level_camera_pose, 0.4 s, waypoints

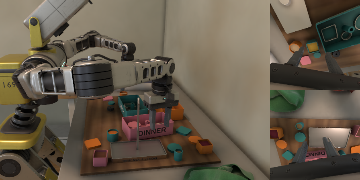R 93 386 726, 0 100 0, -92 0 -40, 45. L -47 411 1213, -8 100 2, -35 0 -94, 63. Base. Camera 1310, 1 34 94, 100 -2 0
R523596432500600500408500460045 L488603553492600502465500406063 B500500500

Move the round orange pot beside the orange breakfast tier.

L485606573500600500442500418063
